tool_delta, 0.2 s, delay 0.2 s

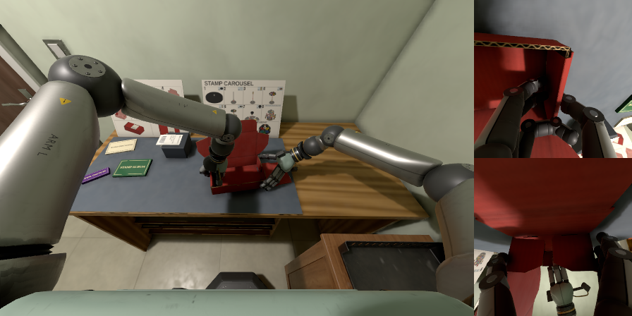R 112 564 425, -78 62 -5, 10 4 -99, 126, tips 0 -83 141, 23 76 146, 0 75 146, -23 78 145. L -112 560 405, -28 94 17, -95 -25 -19, 7, tips 0 11 144, 23 -18 152, 0 -14 144, -23 23 97. Base. Head 0 48. Camera 611, 0 74 67, 100 0 0

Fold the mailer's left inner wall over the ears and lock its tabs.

R499500501499500499500t500503501i500500500m500500501r500498501 L501496503500501501537t500527500i500484499m500485499r500497502 B500500500
